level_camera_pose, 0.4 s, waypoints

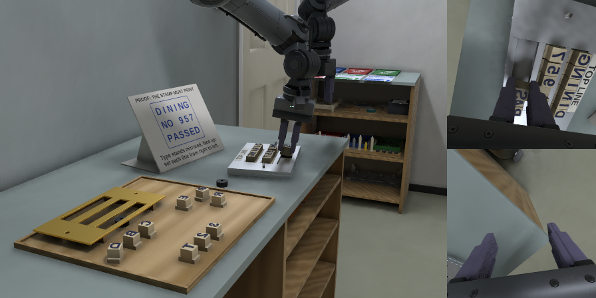R 286 269 1471, 0 100 0, 87 0 48, 74. L 159 335 1177, -14 99 4, -96 -14 24, 20. Base. Camera 382, 0 28 96, 100 1 0
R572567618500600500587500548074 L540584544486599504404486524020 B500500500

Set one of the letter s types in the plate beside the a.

L540585545487599504404486524010
